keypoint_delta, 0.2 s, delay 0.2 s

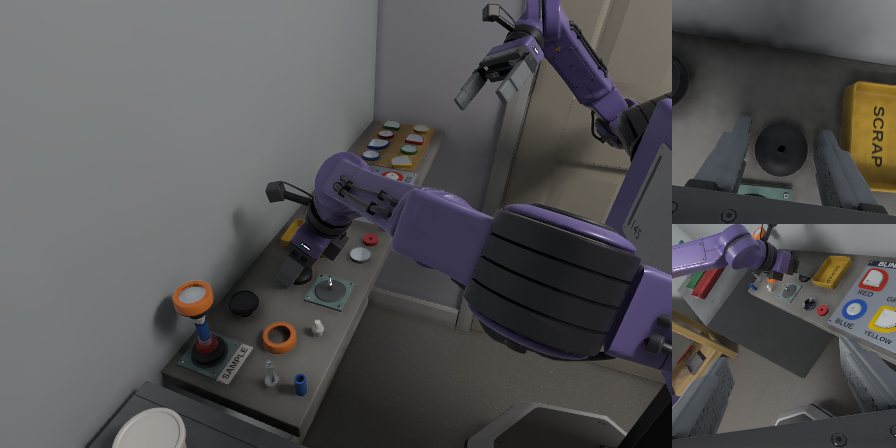R 262 283 768, -62 49 -61, -44 43 79, 94. L -76 496 555, -43 88 20, 42 0 91, 56. Base. Camera 518, -1 59 80, 100 1 0

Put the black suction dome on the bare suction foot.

R500500500 L501504499492499488505500515 B500500500
